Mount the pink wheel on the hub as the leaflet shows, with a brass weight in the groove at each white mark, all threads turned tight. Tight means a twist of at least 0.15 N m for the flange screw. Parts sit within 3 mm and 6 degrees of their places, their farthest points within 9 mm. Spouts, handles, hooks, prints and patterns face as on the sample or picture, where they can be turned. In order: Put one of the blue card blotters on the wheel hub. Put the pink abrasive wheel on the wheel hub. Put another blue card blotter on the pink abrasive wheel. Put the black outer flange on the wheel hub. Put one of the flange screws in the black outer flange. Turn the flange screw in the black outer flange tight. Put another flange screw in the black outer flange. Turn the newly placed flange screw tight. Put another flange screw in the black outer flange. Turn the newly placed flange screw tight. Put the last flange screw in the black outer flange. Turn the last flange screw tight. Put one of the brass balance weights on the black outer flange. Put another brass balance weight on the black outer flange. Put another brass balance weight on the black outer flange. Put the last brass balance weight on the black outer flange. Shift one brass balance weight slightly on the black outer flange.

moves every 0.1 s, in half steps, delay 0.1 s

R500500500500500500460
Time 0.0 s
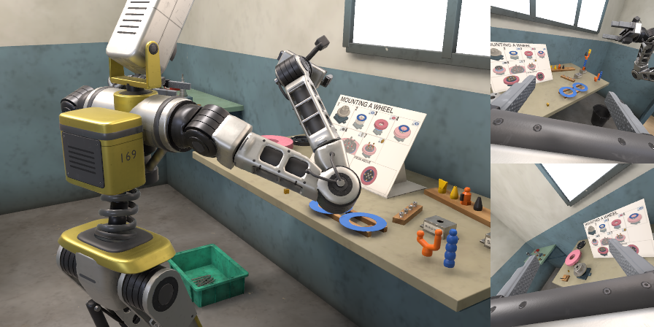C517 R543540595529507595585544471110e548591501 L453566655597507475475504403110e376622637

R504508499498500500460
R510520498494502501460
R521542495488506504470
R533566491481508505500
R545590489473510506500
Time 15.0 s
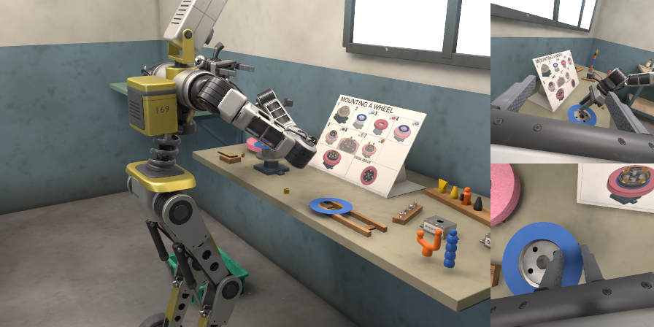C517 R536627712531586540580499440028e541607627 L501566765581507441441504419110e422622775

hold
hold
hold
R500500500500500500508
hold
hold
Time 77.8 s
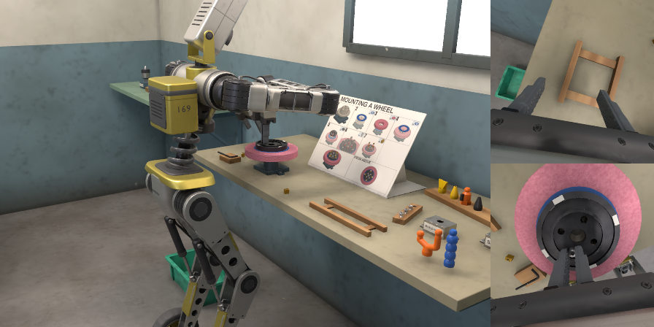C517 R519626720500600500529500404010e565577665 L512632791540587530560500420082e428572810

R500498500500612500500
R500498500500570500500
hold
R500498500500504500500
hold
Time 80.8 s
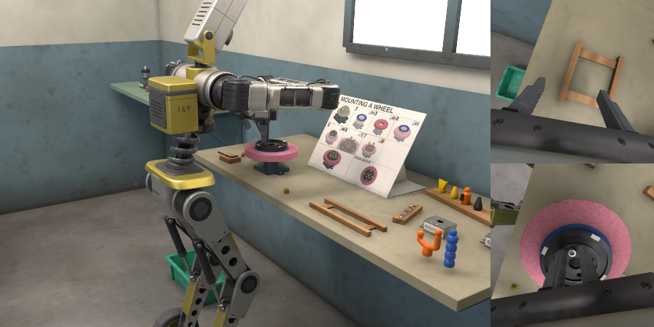C517 R519626720501600500529500596020e566573665 L512632791540587530560500420082e428572810

R500500500498384500500
R500500500500382500500
R500500500500382500500
R500500500500392500500
R500500500498432500500
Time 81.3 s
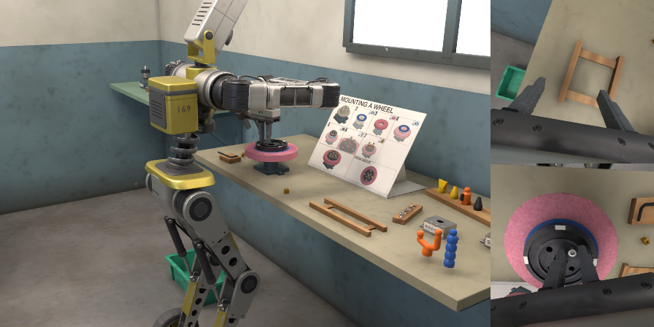C517 R519626720501600500421500562020e566571665 L512631791540587530560500420082e428572810

hold
R500500500500496500500
hold
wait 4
R500502500
hold
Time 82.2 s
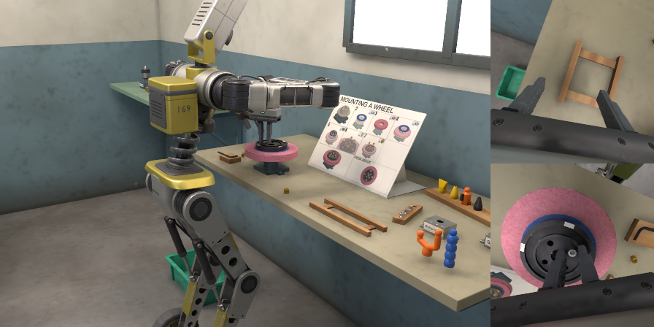C517 R519626720500600500410500544020e566571665 L512632791540587530560500420082e428572810

hold
hold
R500500500500550500480
R500500500500598500500e500498500
R500500500500616500500
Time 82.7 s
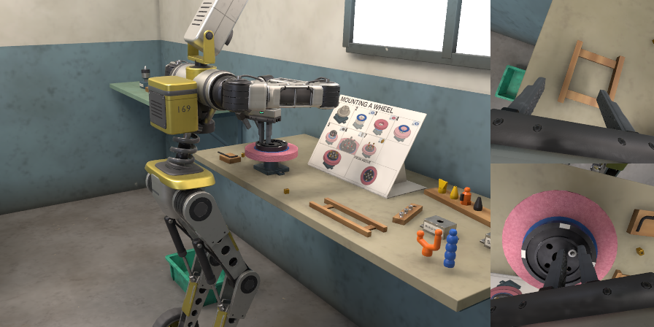C517 R519626720500600500424500565012e566571665 L512631791540587530560500420082e428572810

R500500500500618500500
R500500500500620500500
R500500500502620500500
R500500500502618500500
R500500500500618500500
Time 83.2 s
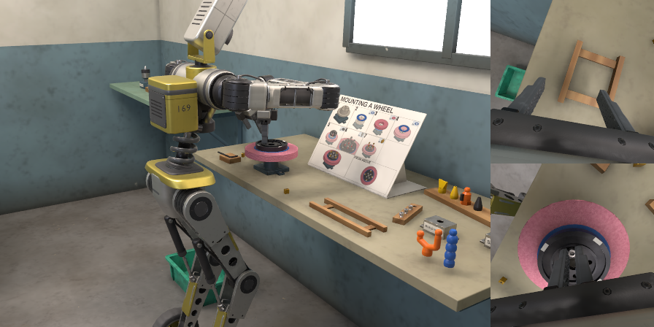C517 R519626720500600500525500597011e566572665 L512632791540587530560500420082e428572810

R500500500500618500500
R500498500500620500500
R500498500500620500500
R500498500500618500500
R500498500500618500500
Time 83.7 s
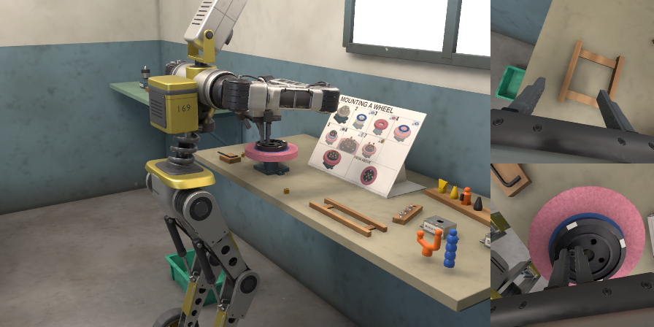C517 R519626720500600500598500521010e565575665 L512632791540587530560500420082e428572810

R500498500500610500500e500500500
R500498500500570500500
R500498500500528498500
hold
hold
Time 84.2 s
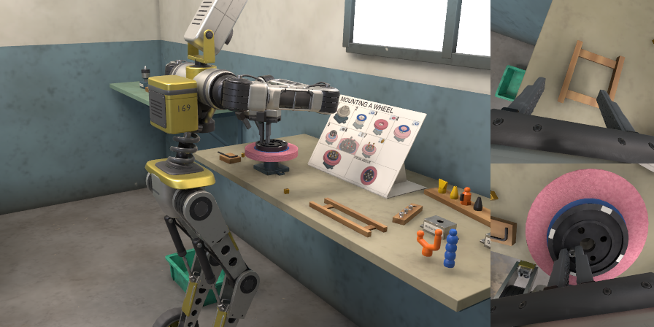C517 R519626720500600500591499458011e565575665 L512631791540587530560500420082e428572810

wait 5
R500498500500542500500
R500498500500586500500
R500498500502602500500
R500498500500596500500
R500498500500560500500
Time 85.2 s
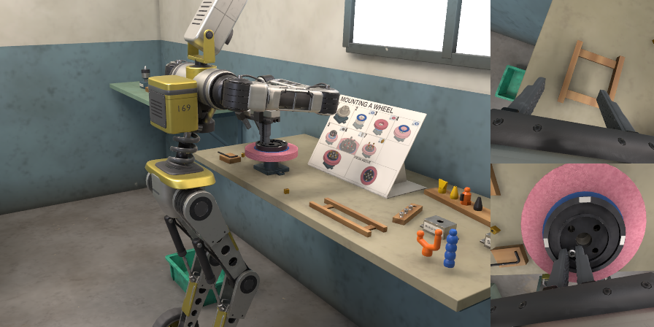C517 R519626720500600500560500420012e565576665 L512632791540587530560500420082e428572810

R500498500500522500500
hold
hold
R500498500500498500510
hold
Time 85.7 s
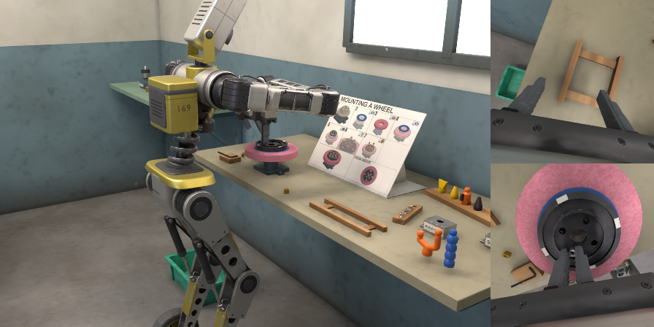C517 R519626720500600500535500406011e565577665 L512632791540587530560500420082e428572810

hold
hold
hold
R500496500
R502490498
R512484486
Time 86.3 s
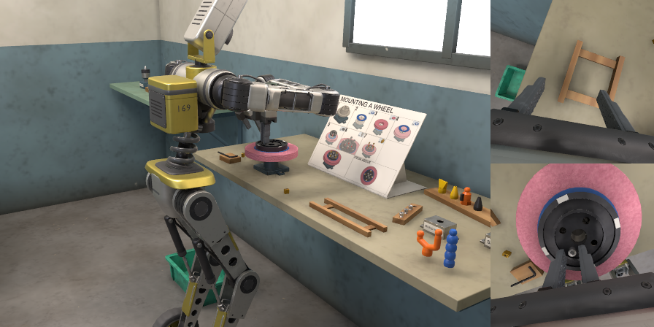C517 R519625720500600500536500407021e565577665 L512632791540587530560500420082e428572810

R528482471500498500500
R549488452500496500500
R566496433500494500500
R580504419500494500500
R587510411498494500500
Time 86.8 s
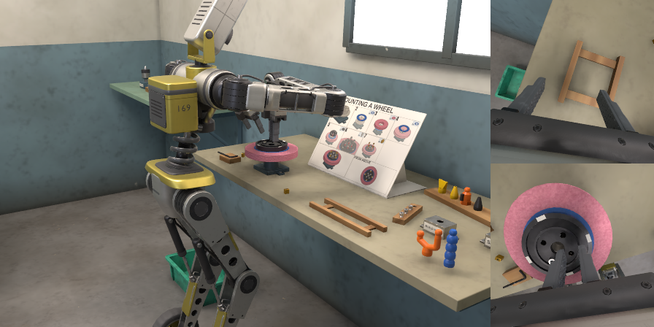C517 R527622712500600500538500407021e569575650 L512632791540587530560500420082e428572810

R589510409498492500500
R589510409500492500500
R589510409500492498500
R589512409500494498500
R589512411498494500500
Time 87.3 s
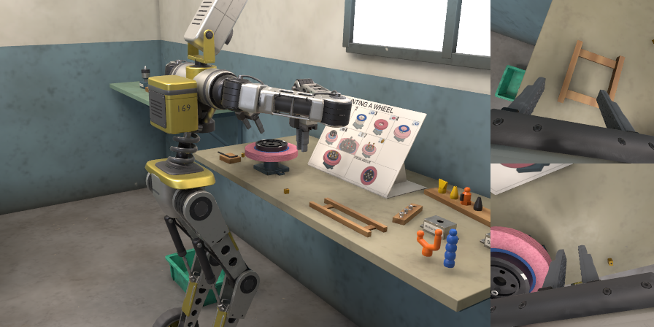C517 R553625686500600500545500411021e564574614 L512631791540587530560500420082e428572810

R589510409498492500500
R589510409500492498500
R589510409500492498500
R589510411500492498500
R589510411500492500500
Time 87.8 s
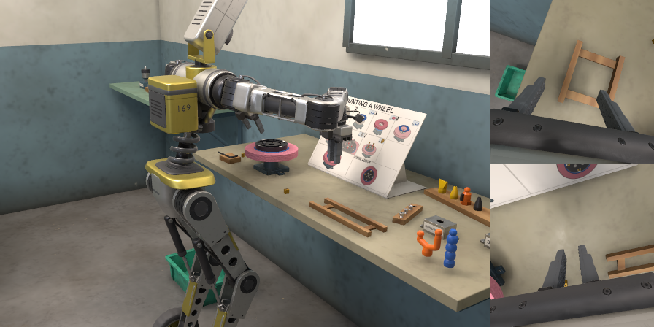C517 R577627661500600500550500414021e552571593 L512631791540587530560500420082e428572810

R589510411500492500500
R589510409500492498500
R589512409500492498500
R589512411498492500500
R588514413498492500500e519502517
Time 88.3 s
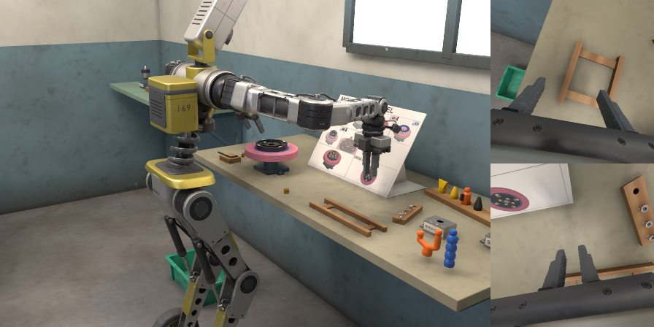C517 R601630636500600501556500417021e547570588 L512631791540587530560500420082e428572810

R584518418500492498500e522502523
R574524430500494498500
R560532444500494498500
R539532466
R522524482
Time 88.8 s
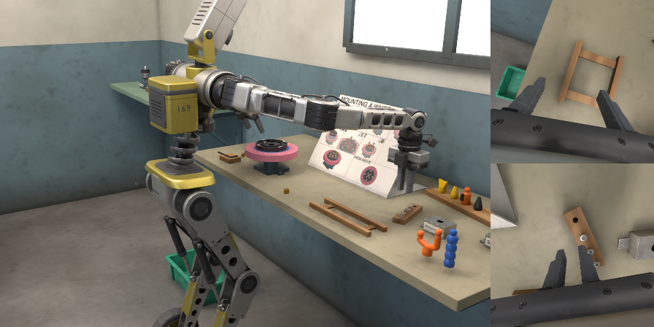C517 R622636614500600501561501421021e553572594 L512631791540587530560500420082e428572810

R510512496498498500500
R502504502
hold
hold
hold
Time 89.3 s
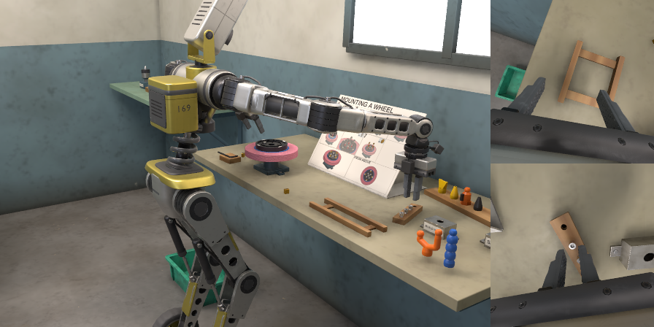C517 R624640612500600500562500422021e555574597 L512631791540587530560500420082e428572810

hold
R500502500
hold
hold
R500500502
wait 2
R500506500
R502514500
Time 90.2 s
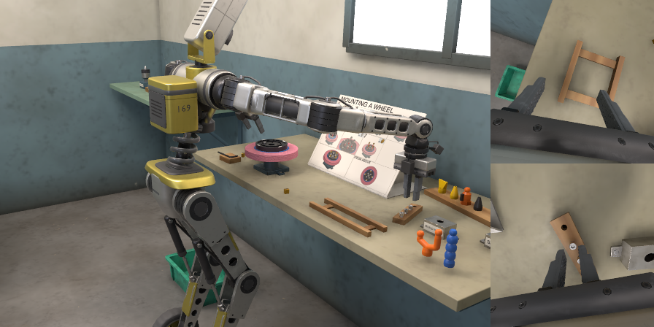C517 R625640612500600500562500422021e555574597 L512632791540587530560500420082e428572810

R502522498
R502526498
R500522500
R500516500
R500510500
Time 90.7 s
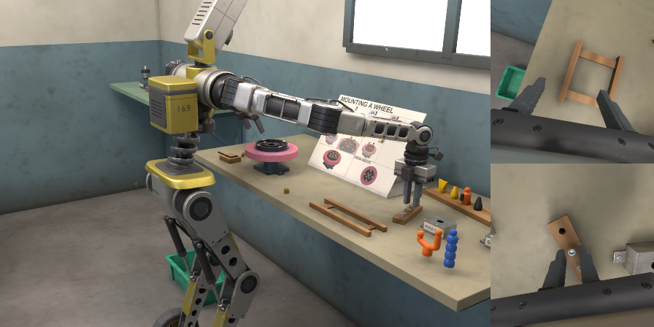C517 R625645612500600500562500421021e556576598 L512632791540587530560500420082e428572810

R500506500
hold
hold
hold
R500500500502500500479
hold
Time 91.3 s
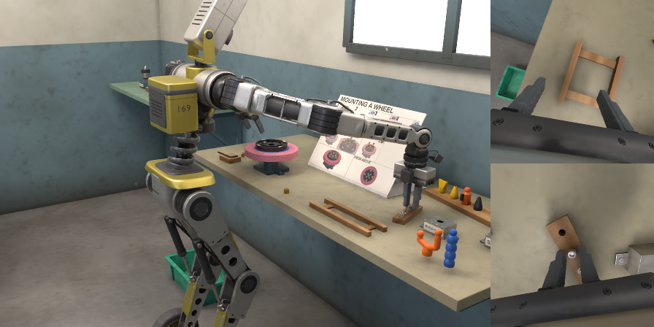C517 R625647612500600500562500422021e556576598 L512632791540587530560500420082e428572810

hold
hold
R500496500
R500490500
R498478502500494500500
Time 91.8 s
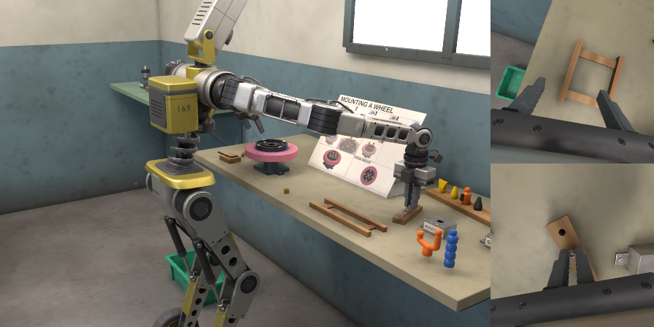C517 R625646612500600501562500422012e555576598 L512632791540587530560500420082e428572810

R493462509500482498500
R483448519500464500500
R472438529500444500500
R460442543498428500500
R450454556498418500500
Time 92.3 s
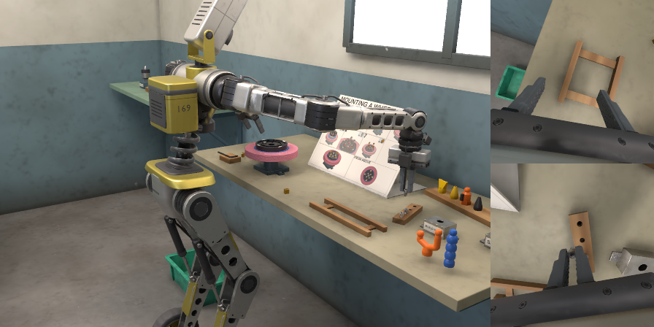C517 R620634617501600500584499446012e553572594 L512632791540587530560500420082e428572810

R441470566500414502500
R434484573500414502500
R431492576500414502500
R431494576500414502500
R431496576500414502500
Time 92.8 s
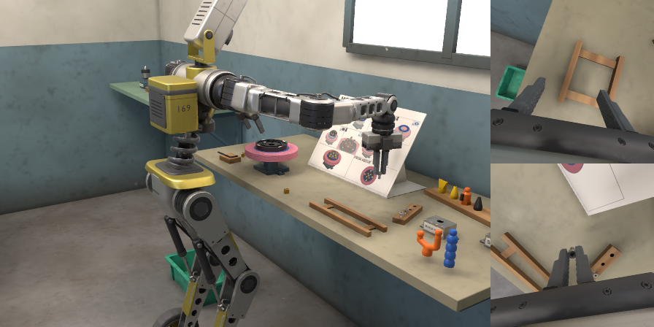C517 R605628634501600500599499516012e548570589 L512632791540587530560500420082e428572810

R431496578500414500500
R431494578500414500500e514498514
R431494578500414502500e520498521
R431494578500414502500e525500529
R431494576500412502500
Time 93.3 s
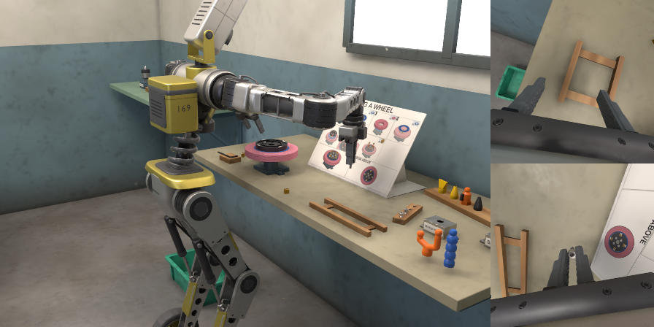C517 R585626657501600500548500588012e551570592 L512631791540587530560500420082e428572810

R433494575500412500500
R433494577500414500500
R431494578500414502500
R431492576500414502500
R431494576500414500500e536498573
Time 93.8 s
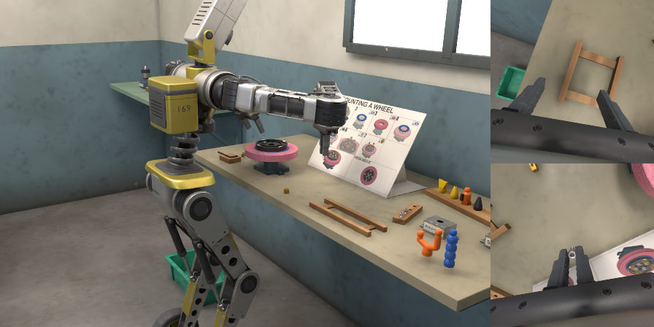C517 R566624678500600500468500595012e560572604 L512631791540587530560500420082e428572810

R431494578500414500500e534498586
R431492578500414500500
R431494576500414500500
R431496576500414500500
R433494577500414502500
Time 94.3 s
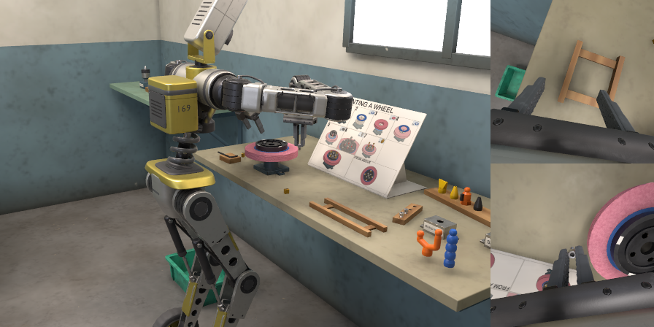C517 R547622699501600500409501541012e568572628 L512632791540587530560500420082e428572810

R436494571500418502500
R443494564500428500500
R455494550500444500500
R471496533502462500500
R484498517502480500500
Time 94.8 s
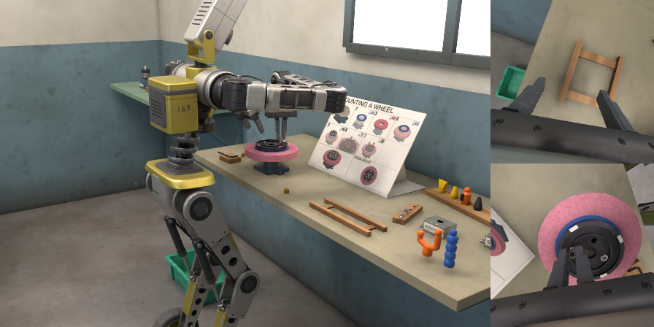C517 R532621716500600499403500476012e569572653 L512632791540587530560500420082e428572810

R493500507
hold
R502500500500500500500
hold
hold
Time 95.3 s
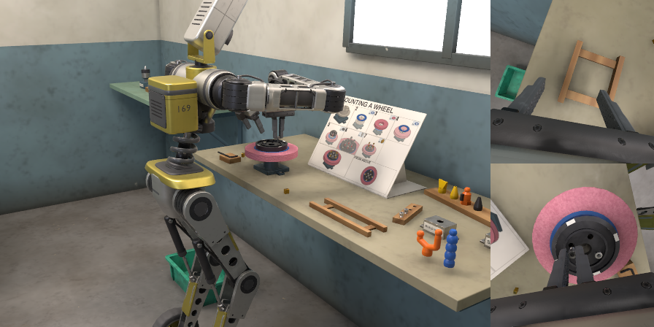C517 R531621717501600500404501471012e568572656 L512631791540587530560500420082e428572810

R500500500
hold
R500502500
R500506500
R500510500
R502512500
R502512498
R502512498
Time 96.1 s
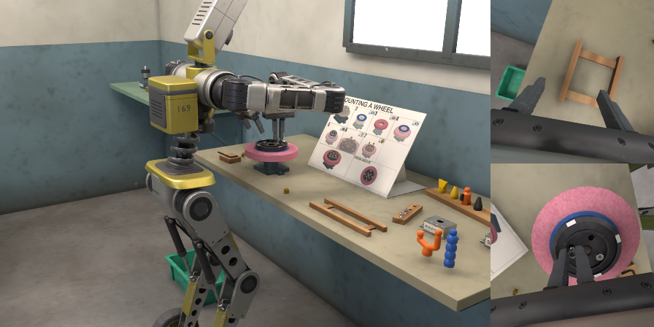C517 R531622717501600500404501471012e568573656 L512632791540587530560500420082e428572810

R500510500
R500508502
R500506502
R500506500
hold
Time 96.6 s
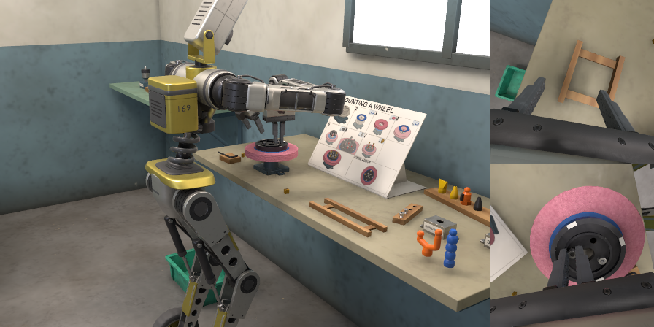C517 R531625717501600500404501471012e568574655 L512632791540587530560500420082e428572810

hold
hold
hold
R498500500500548502500
R498500500500598502500
R498500500500616500500
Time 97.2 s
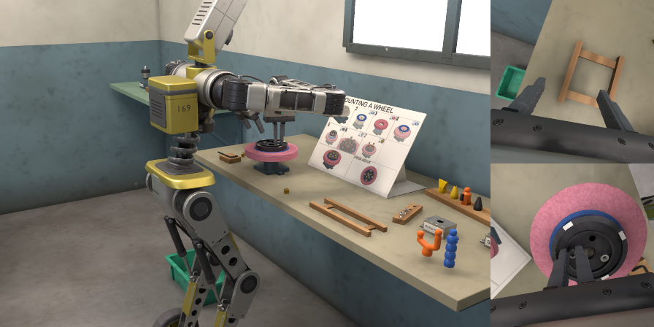C517 R532625717500600500400500495012e568575655 L512632791540587530560500420082e428572810

R498500500500618500500
R500500500500618500500
R500500500502618500500
R500500500502618500500e500502498
R500500498500618500500
